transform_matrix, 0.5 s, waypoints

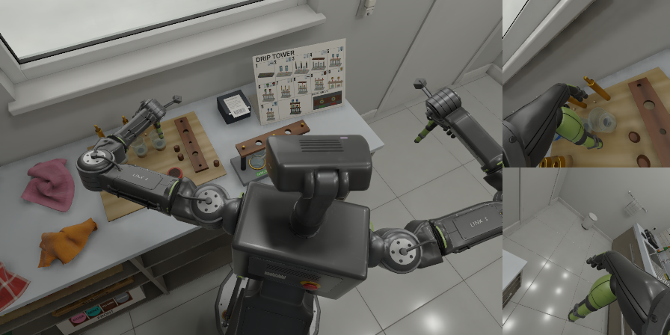R 489 -372 1135, -1 0 -100, 58 -82 -1, 96, tips 15 -12 123, 21 106 124, 4 106 125, -13 107 122, -28 104 102. L 426 596 939, -1 0 -100, -58 -82 0, 88, tips 15 5 125, 23 -98 126, 6 -99 125, -10 -40 66, -21 -40 60. Base. Camera -262 68 1941, 51 10 -85, 23 -97 3
right matrix: 0.817 0.577 -0.005 0.489 0.577 -0.817 0.005 -0.372 -0.001 -0.007 -1.000 1.135; gripper: 0.096; thumb: 0.015 -0.012 0.123; index: 0.021 0.106 0.124; middle: 0.004 0.106 0.125; ring: -0.013 0.107 0.122; little: -0.028 0.104 0.102
left matrix: 0.817 -0.577 -0.008 0.426 -0.577 -0.817 0.001 0.596 -0.007 0.004 -1.000 0.939; gripper: 0.088; thumb: 0.015 0.005 0.125; index: 0.023 -0.098 0.126; middle: 0.006 -0.099 0.125; ring: -0.010 -0.040 0.066; little: -0.021 -0.040 0.060
base: 0.000 0.000 0.000

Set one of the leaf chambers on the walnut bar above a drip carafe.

right matrix: 0.817 0.577 -0.005 0.489 0.577 -0.817 0.005 -0.371 -0.001 -0.007 -1.000 1.135
left matrix: 0.816 -0.578 -0.012 0.426 -0.578 -0.816 -0.001 0.597 -0.009 0.008 -1.000 0.887; gripper: 0.073; thumb: 0.015 -0.003 0.124; index: 0.023 -0.090 0.126; middle: 0.006 -0.089 0.125; ring: -0.010 -0.040 0.065; little: -0.021 -0.039 0.058
